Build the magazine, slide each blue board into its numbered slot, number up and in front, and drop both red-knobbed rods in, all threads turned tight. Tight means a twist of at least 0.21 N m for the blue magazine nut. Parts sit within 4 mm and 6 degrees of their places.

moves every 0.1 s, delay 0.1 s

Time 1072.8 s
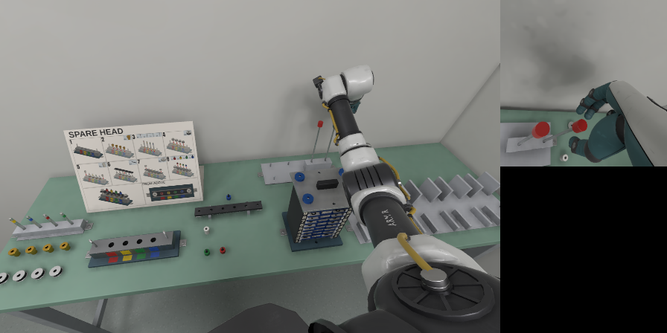C546 R581619422500600500538500593033t515523624i524570626m506571625r490540566l479539559e564592322 E472545

Rt500505500i500494500m500496500
Rt500505500i500494500m500496500
Rt500504500i500494500m500496500
Rt500504500i500494500m500496500
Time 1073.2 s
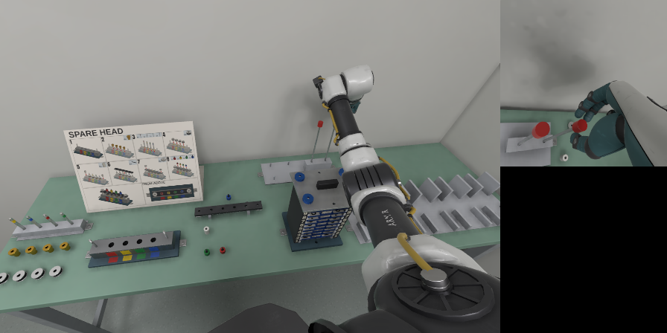C546 R581619422500600500538500593019t515529625i524562626m506565625r490540566l479539559e564592322 E472545

Rt500504500i500494500m500496500
Rt500505500i500494500m500496500
Rt499500500i500498499m500495500
Rt500499500m500495500
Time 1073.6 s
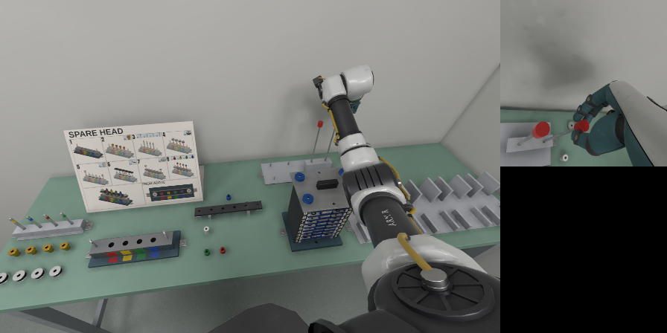C546 R581619422500600500538500593012t515532625i524556626m506561625r490540566l479539559e564592322 E472545

Rt500505498i499497499m500499499
Rt501511497i499495499m500499499r500500498l500501498
R500495498t500509498i499496499m500501499r500500497l501500497
R499489498t500505499m500499499
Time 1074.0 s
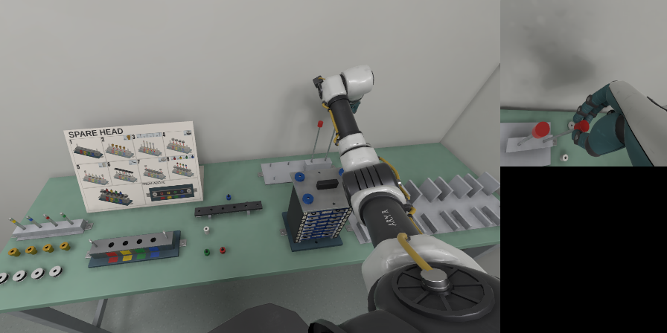C546 R581618422500600500538500593010t515534624i524555625m506561625r490540564l479539558e564592322 E472545

R499478498t501505499m500497499r500500497l500500498
R499467498t501506498i499496499r500500497l500500498
R500459497500501500500l500501498
R501454496500503500500r500501498l500501498
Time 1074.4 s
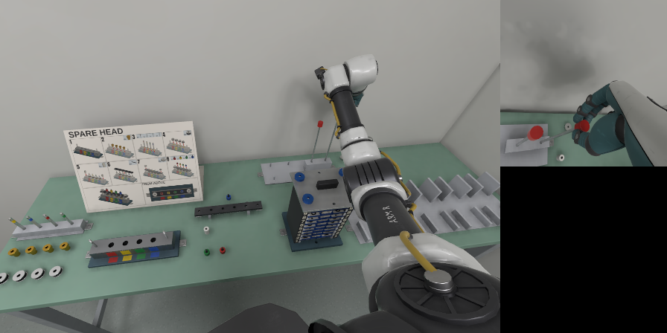C546 R581608422500600500538500592010t515534624i524555625m506561625r490540561l479539555e564588324 E472545

R503449494500507500500t501507498r500501498l500501498
R505444491500511500500t501508498i499495498m500496498r500501498l500501498
R507441488500514500500t501509498r500501498l500501498
R508439486500515499500r500501498l500501498
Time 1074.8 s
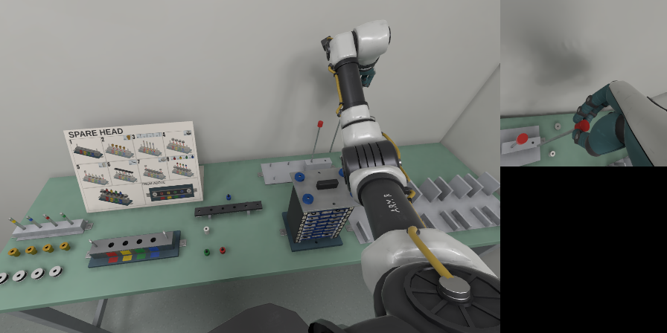C546 R583587419500600500550500587009t515534624i524555625m506561625r490541559l478541553e561579329 E472545

R508440485500515499500
R508440485500515500500r499501498
R508443486500514500500
R508448487500513500500
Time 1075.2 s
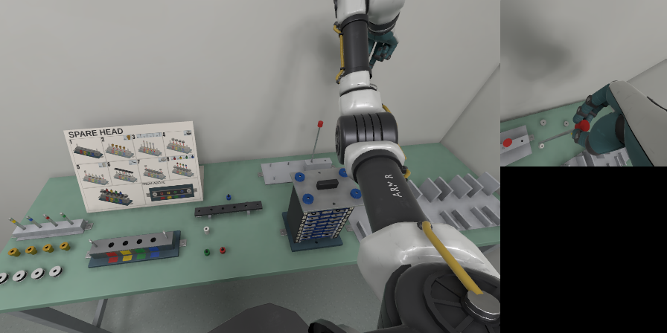C546 R587564414500600500567500574009t515534624i524554625m506561625r490542557l478541551e555564334 E472545

R506458489500511500500
R504470492500507500500
R502483495500504499500
R500492497
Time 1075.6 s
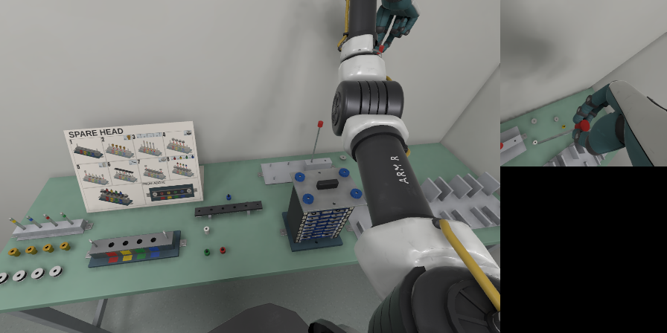C546 R589552412500600500575500566009t515534624i524554625m506561625r490542556l478541551e551552335 E472545

R499497498
hold
hold
hold
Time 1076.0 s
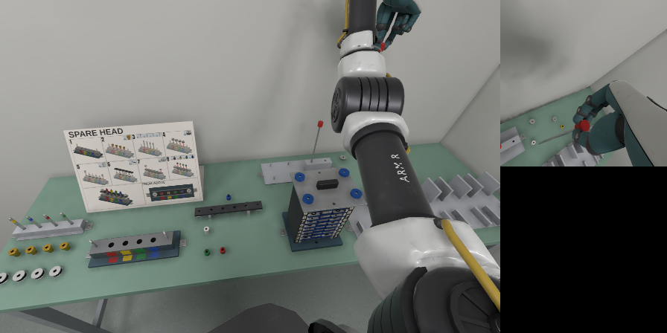C546 R589551412501600500575500566009t515534624i524554625m506561625r490542556l478541551e551552335 E472545

B500506498
B500517494
B500530489
B500542484
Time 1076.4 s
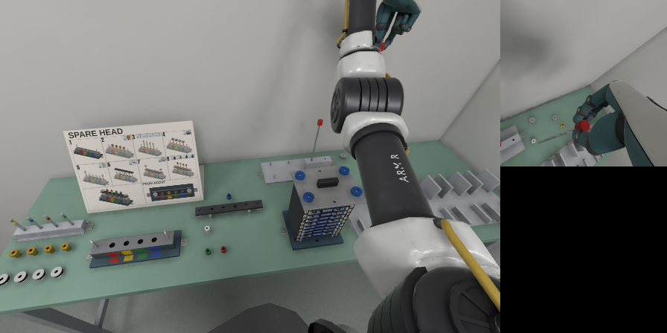C546 R588552411500600500575500566009t515534624i524554625m506561625r490542556l478541551e548552333 E472545

B501551481
B501559478
B501564477
B501567475
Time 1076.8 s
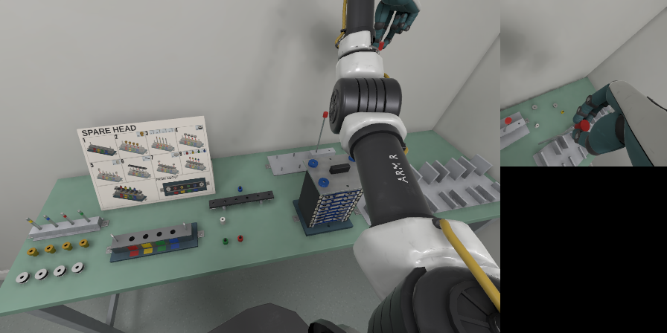C546 R588551412501600500575499566009t515534624i524554625m506561625r490542556l478541551e550552335 E472545

B501566475
Rt502508498m500495498r500501499 B501563476
B501559478
B501551481
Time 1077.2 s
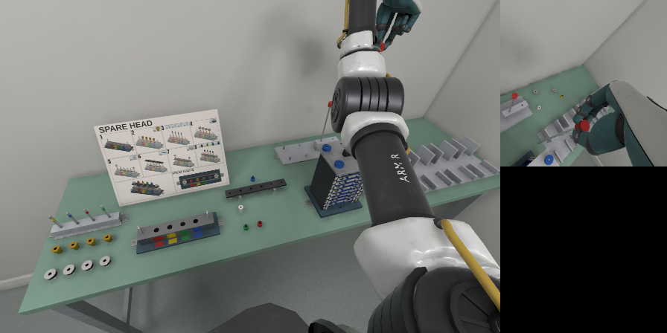C545 R589551412501600500575499566009t516534624i524554625m506561625r490543556l478541551e552552336 E472545

Rt502507498m500496499 B500542484
Rt501505498i499497499m500497499r500500501 B500530489
B500518493
Rl501500501
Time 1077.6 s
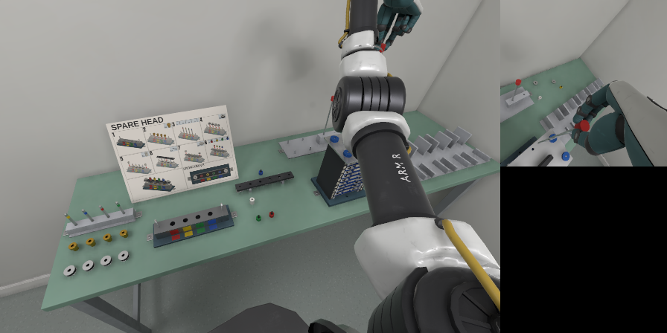C545 R590551412501600500575499566009t516534624i523554625m506561625r490543557l478541551e553551336 E472545

Rr500500501
hold
hold
hold
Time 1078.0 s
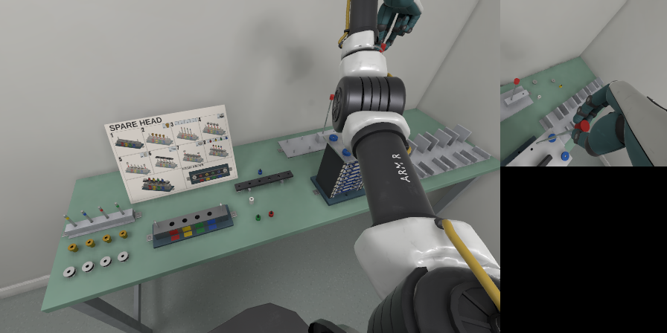C546 R589552412500600500575500566009t516534624i523554625m506561625r490543558l479541552e550552334 E472545

hold
hold
hold
hold
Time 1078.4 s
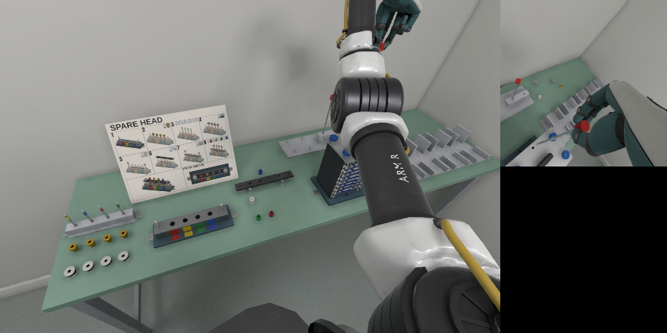C546 R589551412501600500575499566009t516534624i523554625m506561625r490543558l479541552e551552335 E472545

hold
hold
R496501494500502500500
R494506490500505500500
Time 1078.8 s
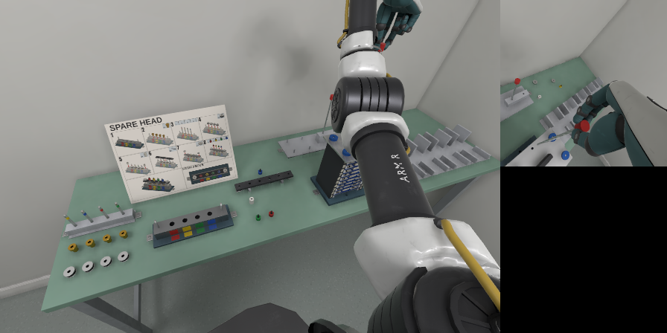C546 R589552411500600500576500566009t516534624i523554625m506561625r490543558l479541552e551553335 E472545

R494512489500506500500
R497516491500506500500t499505499
R499516494
R499514496
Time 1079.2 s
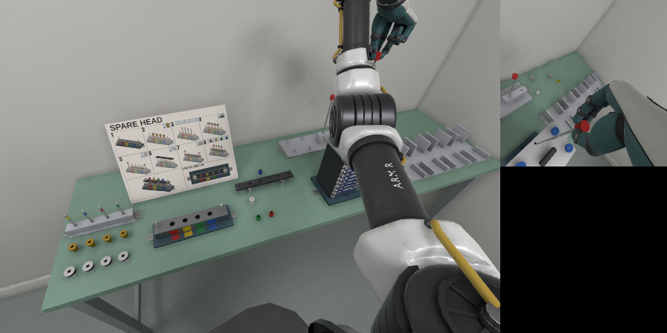C546 R587558409501600500580500560009t515533624i523554625m506561625r490543558l479541552e552561334 E472545

R499507498
hold
hold
hold
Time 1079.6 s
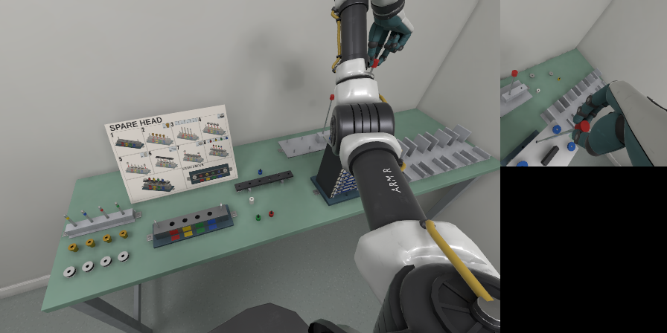C546 R587561409500600500580500560009t515533624i523554625m506561625r490543558l479541552e553563334 E472545

R500498498
R500499498
R501500499
R500501499
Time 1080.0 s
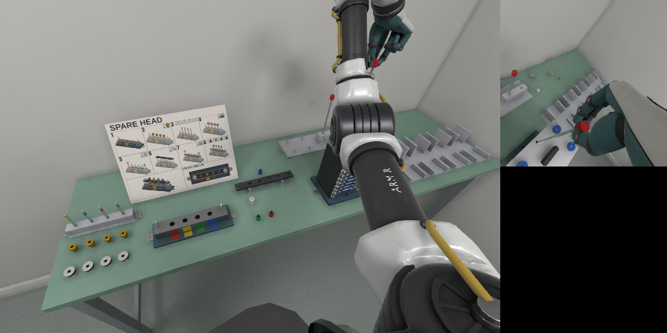C546 R587561409500600500580500560009t515533624i523554625m506561625r490543558l479541552e553564334 E472545

R500501499
R500501498t501506499
R500500498
R499501498
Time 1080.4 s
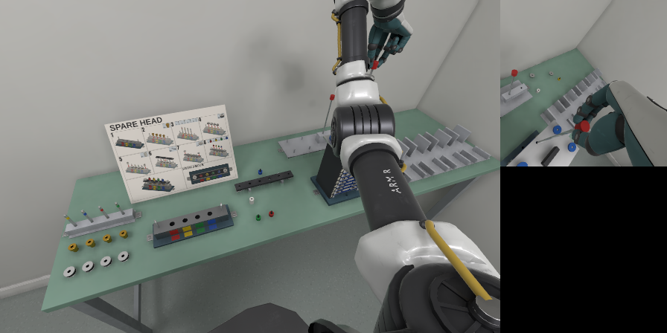C546 R588562409500600500580500560009t515533625i523554625m506561625r490543558l479541552e554564334 E472545

R499501498
R499501498
R500501498
R500502498
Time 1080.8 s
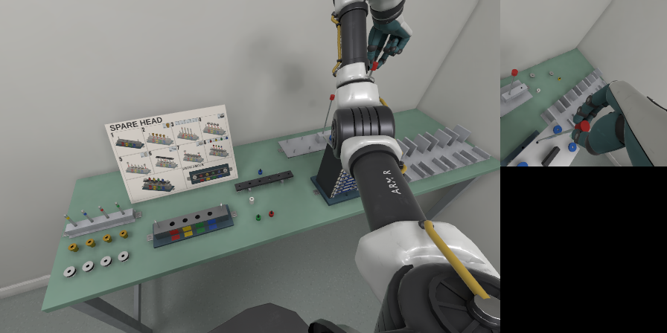C546 R588563409501600500580499560009t515533625i523554625m506561625r490543558l479541552e554565334 E472545

Rt501507498m500496498
R499501499t501508497r500500499
Rt501509497l500500499
hold
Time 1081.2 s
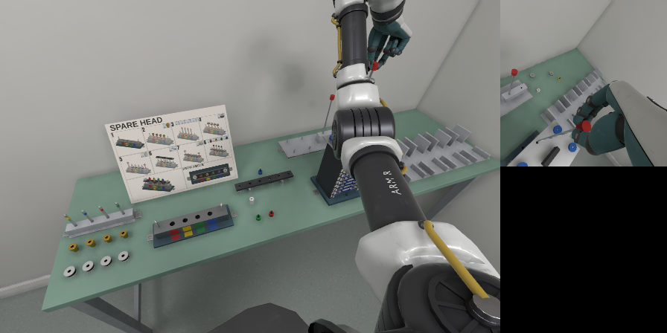C546 R588563409501600500580499560008t516534624i523553625m506561624r490543557l479541552e554565334 E472545

Rt500508498m499495498r500501499
R499498498
R499496498
R499492498
R499489498
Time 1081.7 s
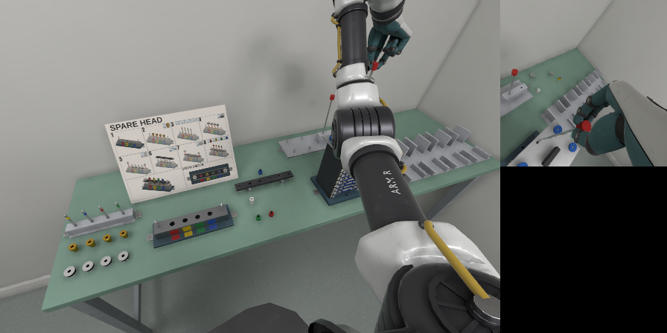C546 R588563409500600500580500560007t516535624i523553625m505561624r490543556l478541551e553565334 E472545

R499491497
R499496497
R500500498
R500500498
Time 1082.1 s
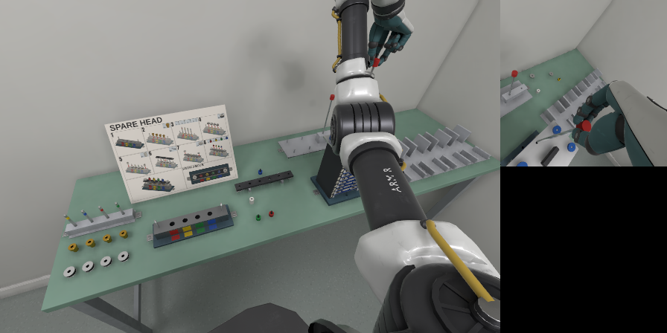C546 R587561409500600500580500560007t516535624i523553625m505561624r490543556l478541551e553564334 E472545

hold
hold
hold
R499498498
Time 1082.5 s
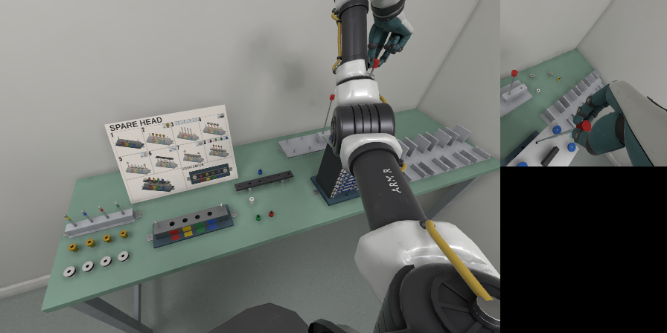C546 R587562409500600500580500560007t516535624i523553625m505561624r490543556l478541551e553564334 E472545

R500499498t499507498
R500500497
R500501497
R499501497
